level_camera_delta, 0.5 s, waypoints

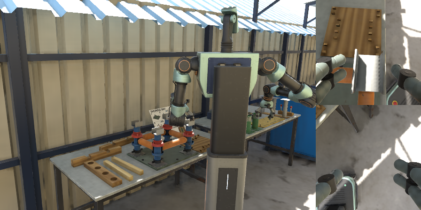R 786 508 1880, 1 96 29, 100 0 -3, 73, tips 0 -46 145, 12 45 147, -12 45 147. L 242 537 1948, 44 80 41, 67 1 -74, 64, tips 0 42 145, 12 -40 147, -12 -40 147. Base. Camera 827, 0 22 98, 100 -1 0

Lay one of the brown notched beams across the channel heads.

R500500500500500500499t500499500i500500500m500501500 L496471500500501501488t500495500i500505501m500505500 B500500500
